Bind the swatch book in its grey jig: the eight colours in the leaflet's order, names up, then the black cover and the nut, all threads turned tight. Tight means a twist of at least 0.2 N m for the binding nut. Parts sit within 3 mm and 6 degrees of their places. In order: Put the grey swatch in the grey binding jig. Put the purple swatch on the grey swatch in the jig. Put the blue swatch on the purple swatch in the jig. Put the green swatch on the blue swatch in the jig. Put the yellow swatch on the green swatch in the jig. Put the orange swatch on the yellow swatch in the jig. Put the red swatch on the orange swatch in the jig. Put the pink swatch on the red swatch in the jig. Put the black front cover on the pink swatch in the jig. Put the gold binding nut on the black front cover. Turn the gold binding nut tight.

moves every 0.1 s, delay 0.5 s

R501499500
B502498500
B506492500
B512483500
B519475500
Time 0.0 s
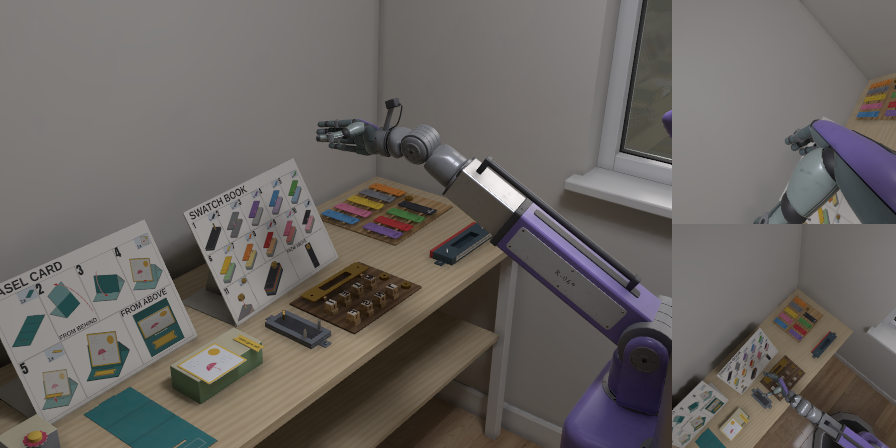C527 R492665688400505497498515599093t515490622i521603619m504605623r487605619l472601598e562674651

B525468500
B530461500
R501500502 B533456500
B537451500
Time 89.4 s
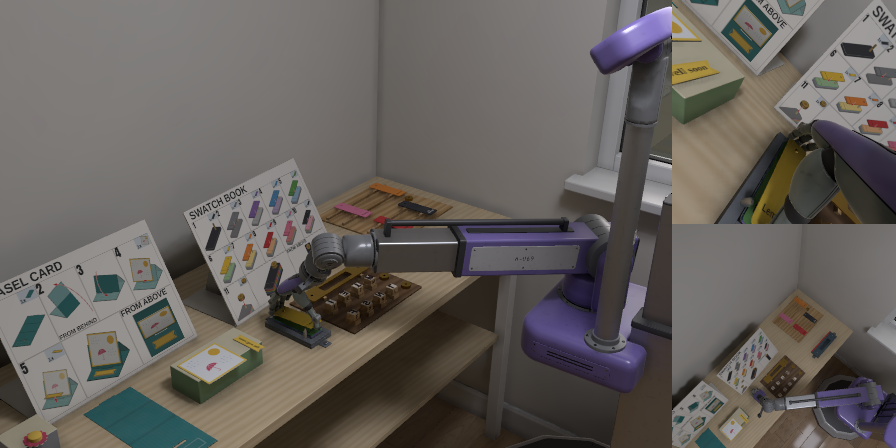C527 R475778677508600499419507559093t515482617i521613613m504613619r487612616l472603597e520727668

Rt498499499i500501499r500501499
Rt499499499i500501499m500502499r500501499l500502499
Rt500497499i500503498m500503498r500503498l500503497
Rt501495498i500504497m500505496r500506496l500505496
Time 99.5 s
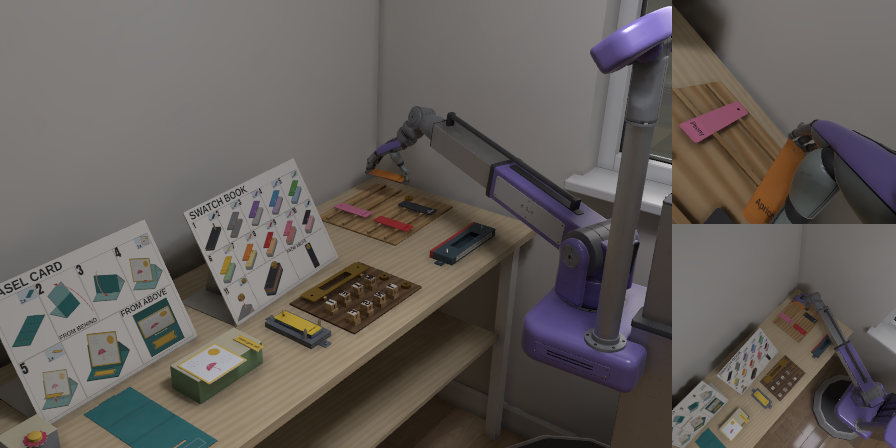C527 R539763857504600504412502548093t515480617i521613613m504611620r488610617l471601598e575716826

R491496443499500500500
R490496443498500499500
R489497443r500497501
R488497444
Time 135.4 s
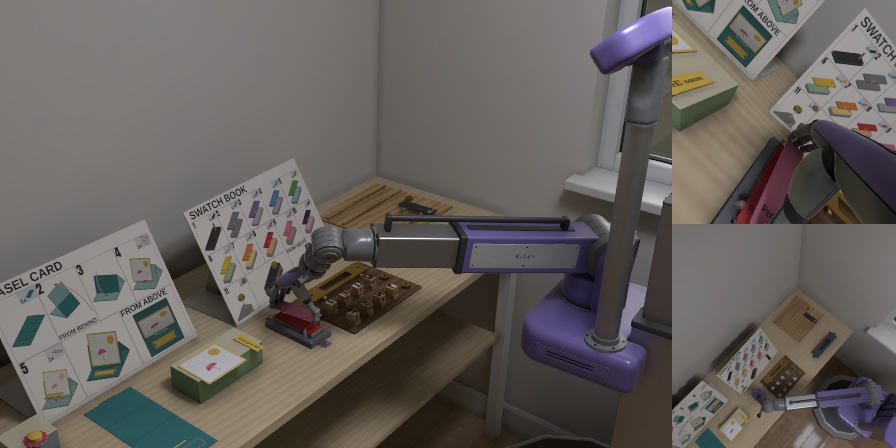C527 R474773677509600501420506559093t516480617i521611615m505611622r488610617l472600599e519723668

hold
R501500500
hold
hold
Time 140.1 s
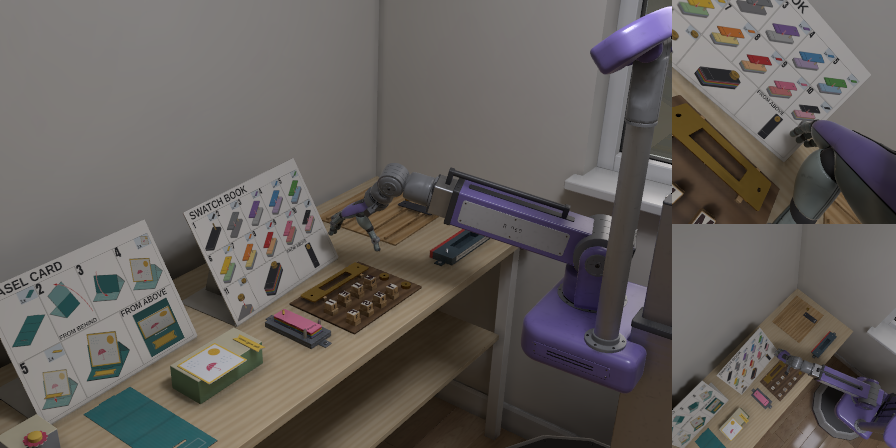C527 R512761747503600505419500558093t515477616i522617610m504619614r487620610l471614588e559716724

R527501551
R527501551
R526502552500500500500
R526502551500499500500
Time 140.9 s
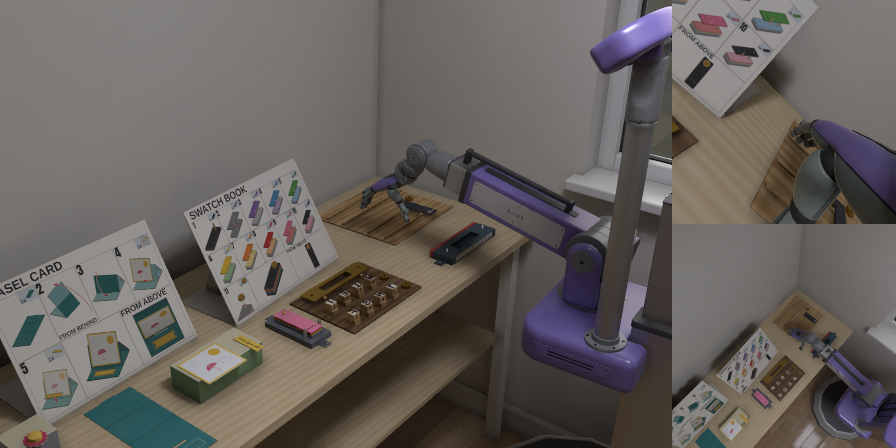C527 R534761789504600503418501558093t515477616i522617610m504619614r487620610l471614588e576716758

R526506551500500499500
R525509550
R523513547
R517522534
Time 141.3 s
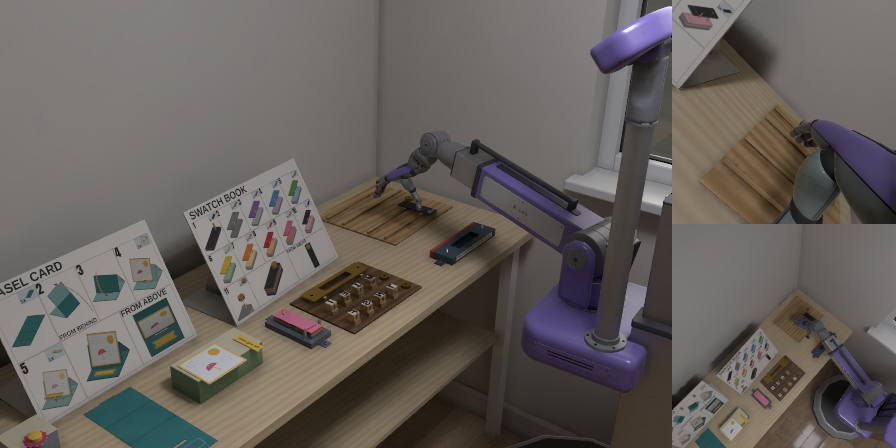C527 R545763810504600503418502557093t516477616i522617610m504619614r487620610l471614588e584717777

R510527518
R504525506
R502516502
R500507500
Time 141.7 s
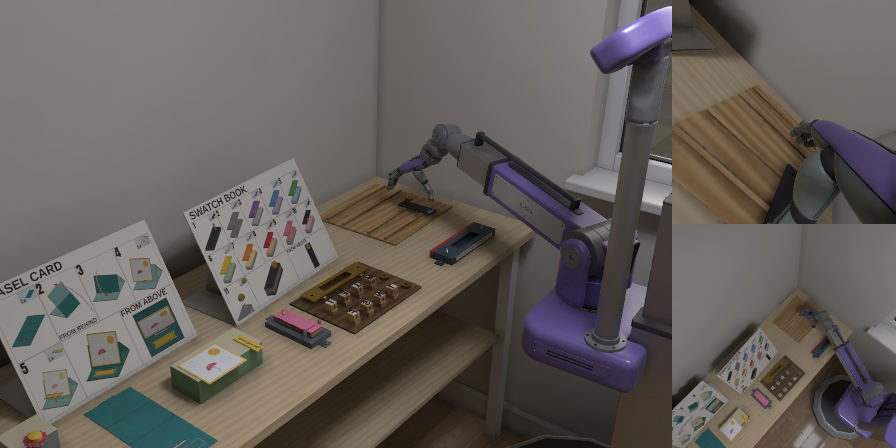C527 R555766830504600502417502556093t515477616i522617610m504619614r487620610l471614588e591719795

hold
hold
R501499499
hold
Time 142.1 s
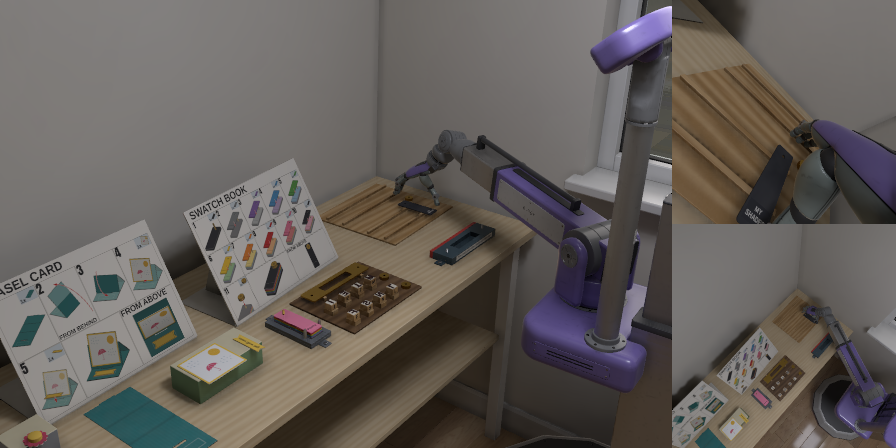C527 R560776840505600502418502556093t515477616i522617610m504619614r487620610l471614588e595727804

hold
hold
R500500499
hold
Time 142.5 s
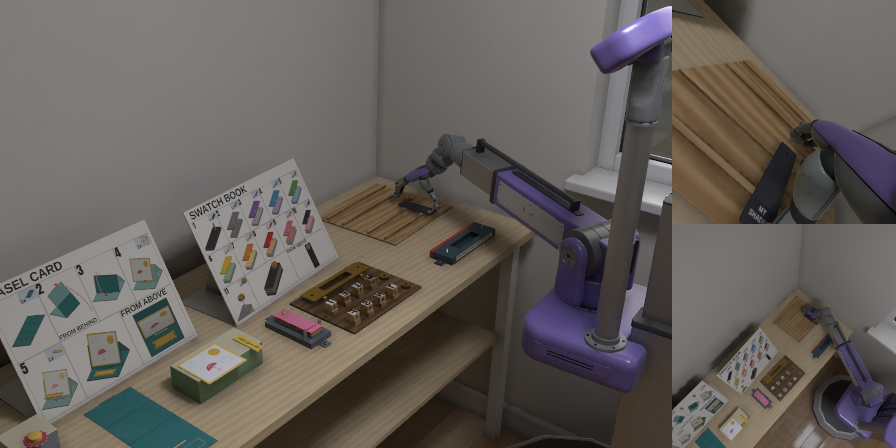C527 R560778840505600503418502557093t515477616i522617610m504619614r487620610l471614588e594728804

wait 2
R500504499
R500509499
R500512499
R500512499
R500507499
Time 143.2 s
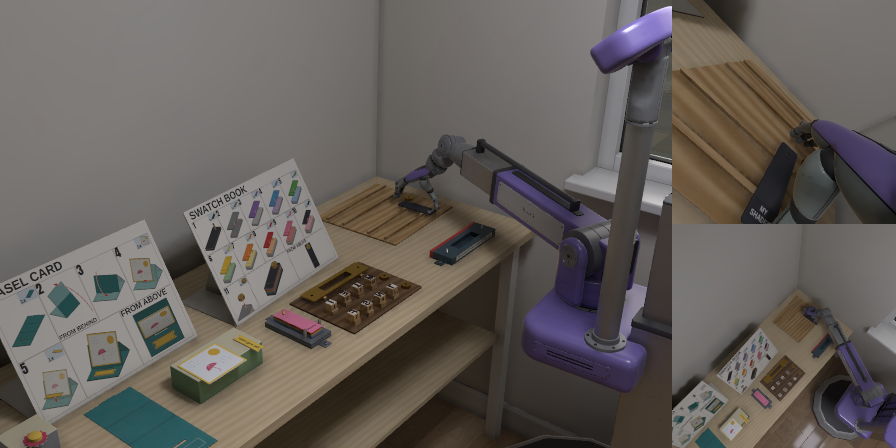C527 R560778840505600503418502557093t515477616i522617610m504619614r487620610l471614588e594729804

hold
hold
Rt499504501i500497502m500497502r500497502l500496503
Rt499505502i500495503m500496503r500496503l501495504
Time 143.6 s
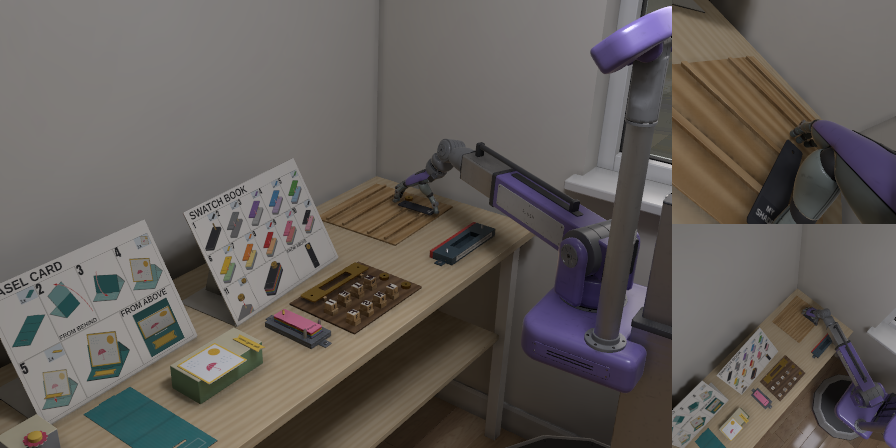C527 R560782840505600503418502557093t515477616i522617610m504619614r487620610l471614588e594731804

Rt500505502i500495503m500496503r500496503
Rt500504502i500498502m500496503r500496503l500496504
Rt500498499i500501499m500495503r500496503l500495504
Rm500495503r500495503l500495504
Rt500502501i500497502m500500499r500495503
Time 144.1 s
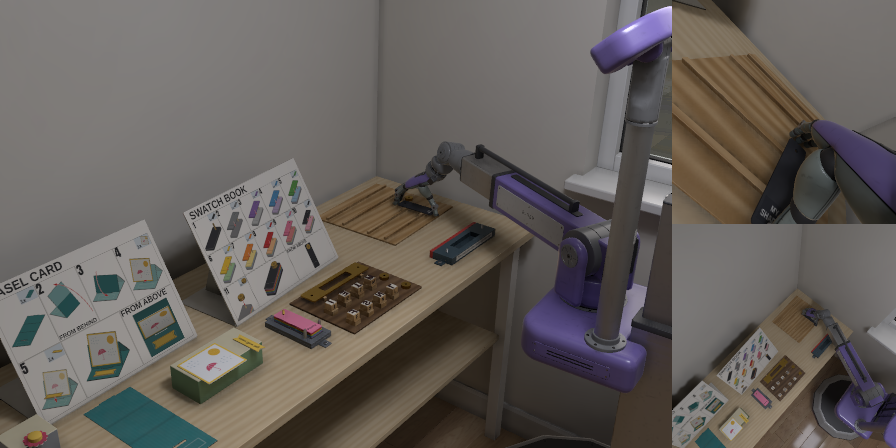C527 R560783840505600503418502557093t515479616i521616611m504617615r487618611l471612590e594733803

Rt500507503i500495503m500501499
Rt500506502m500499499r500498501
Rt500506502i500496502m500498501r500496502
Rt499505501r500495502
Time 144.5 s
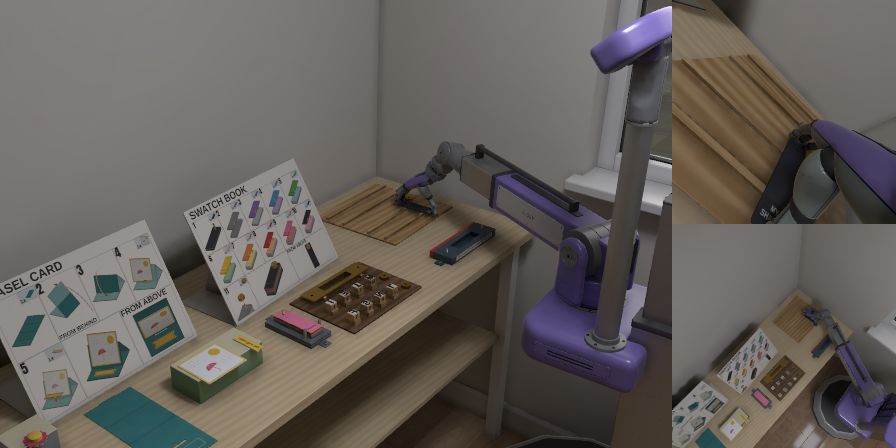C527 R560783840505600503418502557093t515479616i522615612m504613619r487613615l472606595e594733803

Ri500495502
Rt498504501
R500499500r501495502
R500492500
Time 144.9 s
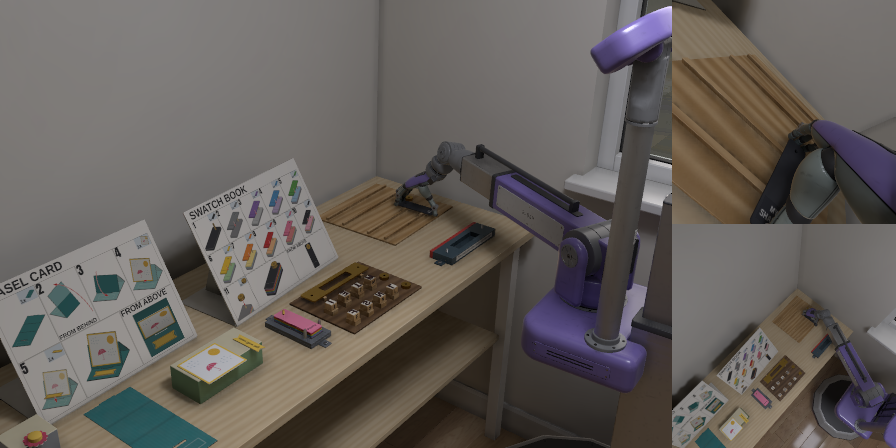C527 R560783840505600503418502557093t516481617i521613614m504613618r487612616l472604597e594733803

R500481499
R499465497
R497455491
R490460476
R482473461
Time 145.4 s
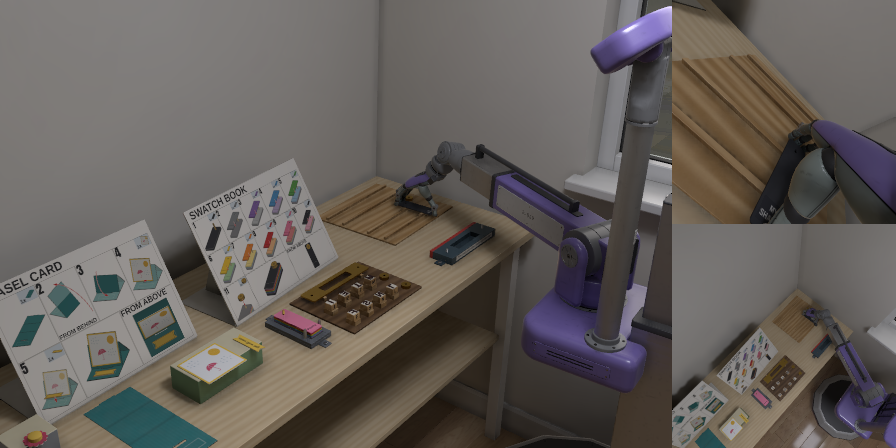C527 R560783840505600503418502557093t516481618i521613614m504613619r487611617l472604597e594733803

R477484451
R476491449t497503501
R475493448
R475494449499500499500
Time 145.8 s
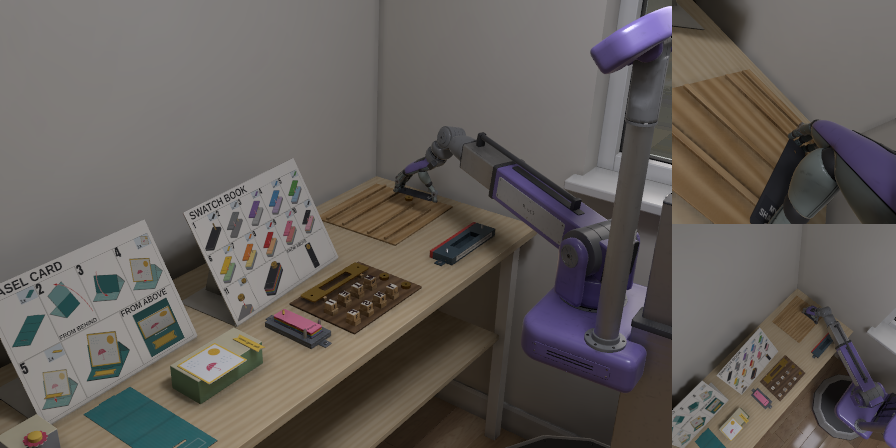C527 R559769837505600503418502557093t516481618i521613614m504613619r488611617l472604597e594723802

R475495448
R476495449
R475495449499500500500
R475496449
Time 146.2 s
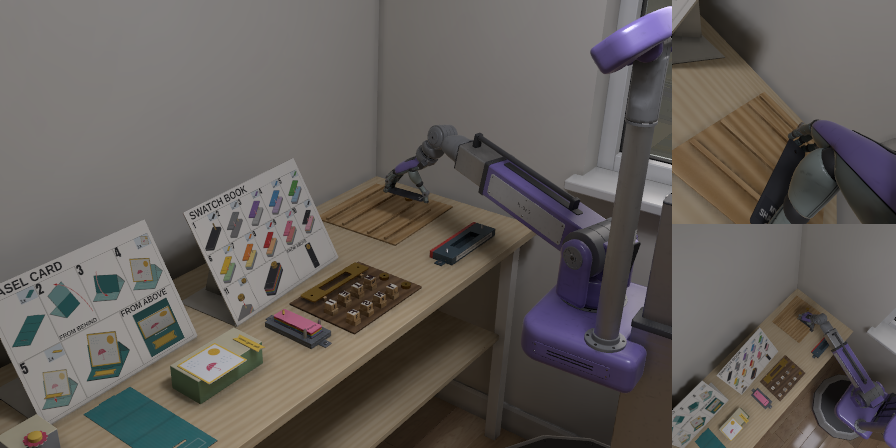C527 R549763818505600503418502557093t515481618i521613614m504613619r488611617l472604597e587716786

R475497449499500500500
R476498449
R475498449498500500500t500504501i500497502r500495502
R475498448
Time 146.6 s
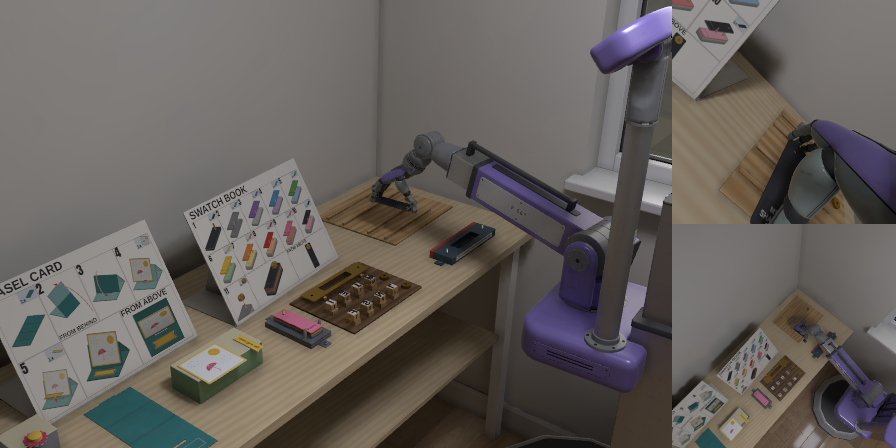C527 R539761797506600503418503557093t514481618i521613614m504612619r488611617l472604597e579715768

R475499449499500499500
R475500450
R474500449499500500500
R474500449498500500500
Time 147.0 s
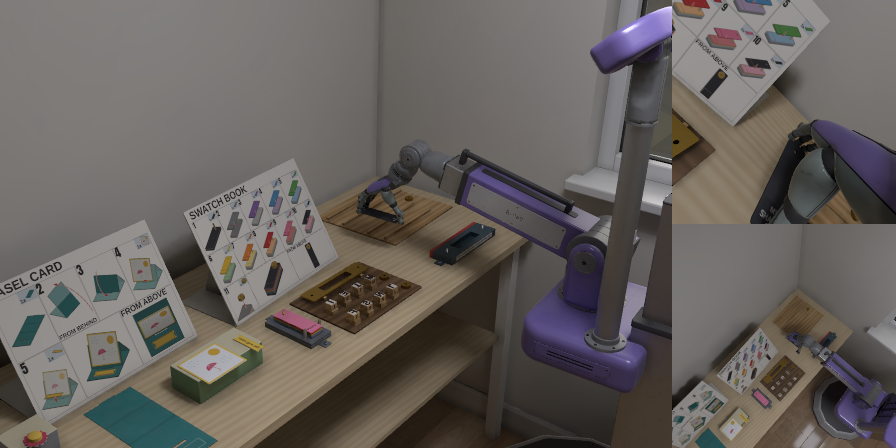C527 R528760776506600502418504557093t514481618i521613614m504612619r488611617l472604597e571714750

R475501450t497503500
R475501450
R475502450499500500500
R474502449
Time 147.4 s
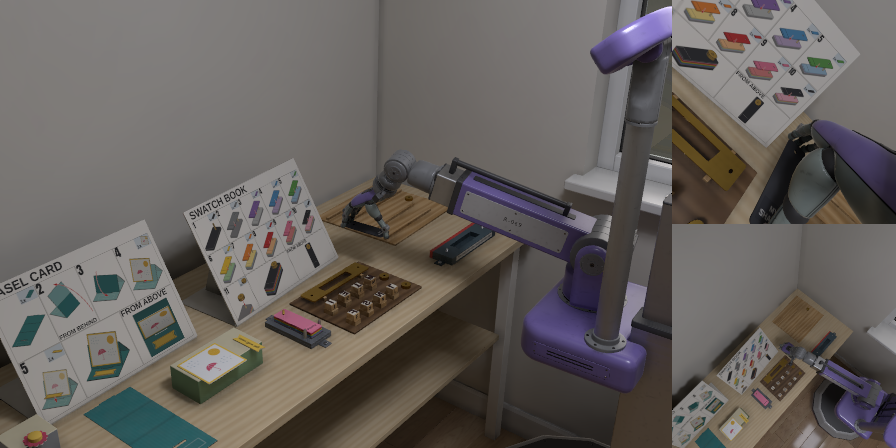C527 R517760755508600501418506558093t516481618i521613614m504612619r487611617l472604597e562713734

R474502449499500500500
R475502450
R474503450499500500500
R474504450
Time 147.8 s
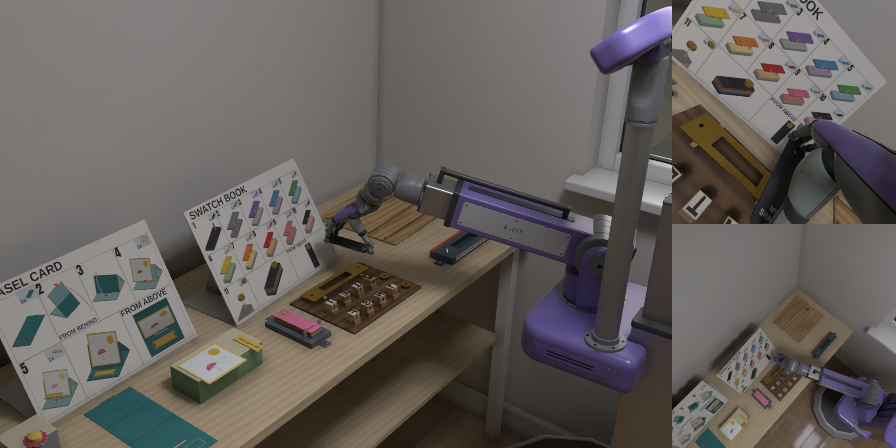C527 R506760735508600500419506558093t515482618i521613614m504613619r487611617l472604597e552714718

R474504450499500500500
R475504450
R475504450499500500500
R475505452
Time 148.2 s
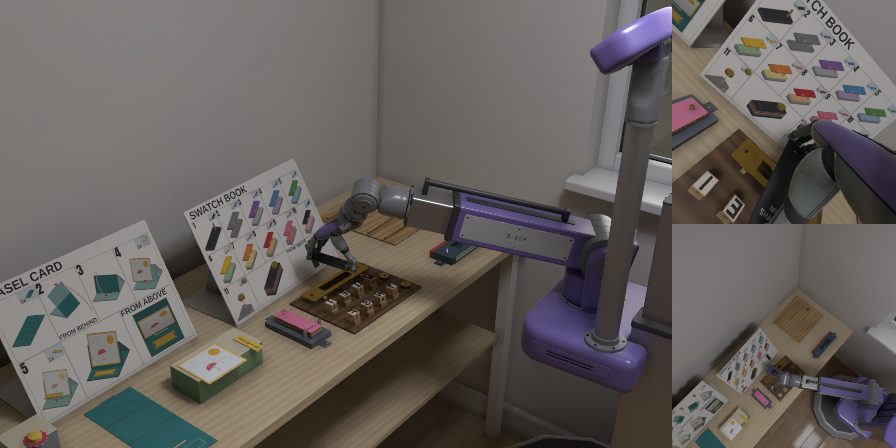C527 R495762714509600500419507558093t515482617i521613614m504613619r487611617l472604597e541714701

R478508458499500500500i500496501m501498501r501494502
R483511467
R491512482
R498510494
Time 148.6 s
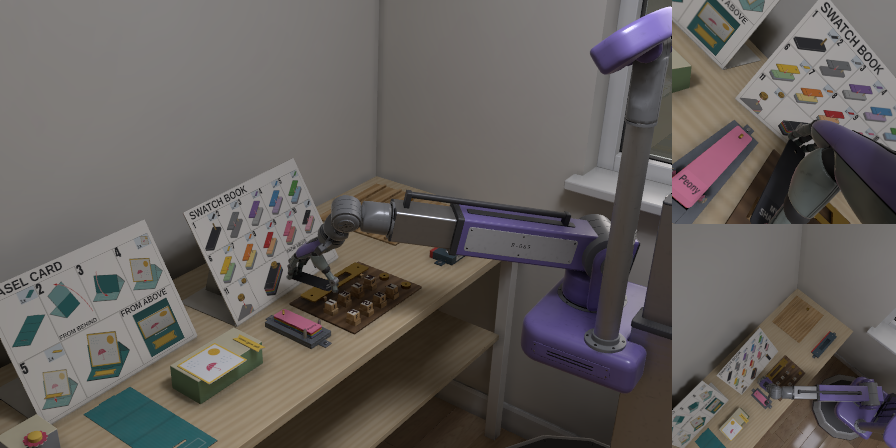C527 R484764693509600500419508558093t515482617i521613614m504613619r487611617l472604597e530715684

R501506500
hold
hold
hold
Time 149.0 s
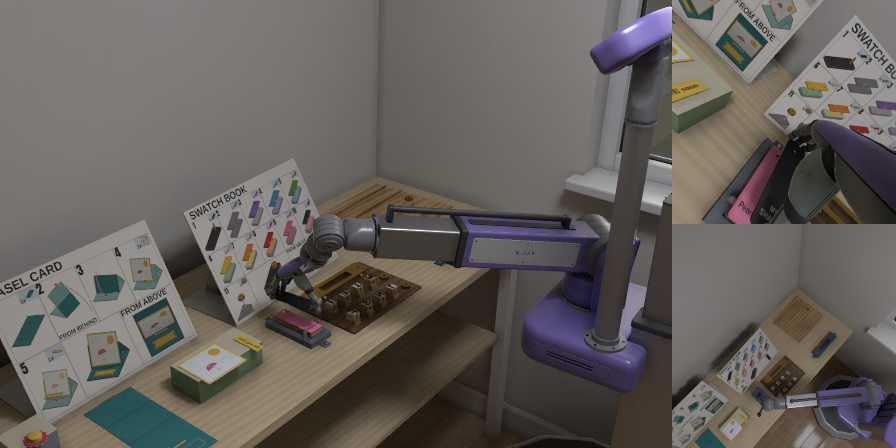C527 R475768677510600499419509558093t515482617i521613614m504613619r488611617l472604597e520718670

hold
R501499501
R501499502
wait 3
R501505500m499498500r500495502
